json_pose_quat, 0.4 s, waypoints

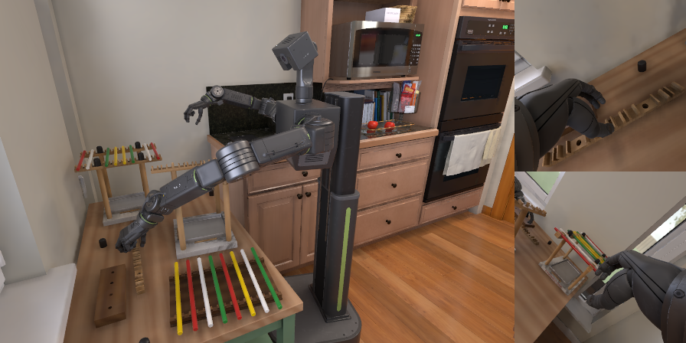R 492 -430 350, 33 19 -92, 81 44 38, 37, tips 12 14 105, 20 64 105, 5 64 106, -8 33 55, -18 32 50. L 686 203 64, 8 -28 -96, -97 -26 0, 37, tips 12 -15 105, 20 -64 105, 5 -64 105, -8 -34 55, -18 -33 50. Base. Camera 416 1066 614, -16 -92 -35, -98 17 -2
{"right": {"position": [0.492, -0.430, 0.350], "rotation": [0.098, 0.500, 0.843, 0.169], "gripper": 0.037, "thumb": [0.012, 0.014, 0.105], "index": [0.020, 0.064, 0.105], "middle": [0.005, 0.064, 0.106], "ring": [-0.008, 0.033, 0.055], "little": [-0.018, 0.032, 0.050]}, "left": {"position": [0.686, 0.203, 0.064], "rotation": [0.090, 0.784, -0.603, 0.118], "gripper": 0.037, "thumb": [0.012, -0.015, 0.105], "index": [0.020, -0.064, 0.105], "middle": [0.005, -0.064, 0.105], "ring": [-0.008, -0.034, 0.055], "little": [-0.018, -0.033, 0.050]}, "base": [0.000, 0.000, 0.000]}

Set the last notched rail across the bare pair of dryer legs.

{"right": {"little": [-0.018, 0.033, 0.049]}, "left": {"position": [0.684, 0.204, 0.015], "thumb": [0.013, -0.014, 0.105], "ring": [-0.008, -0.034, 0.056]}}
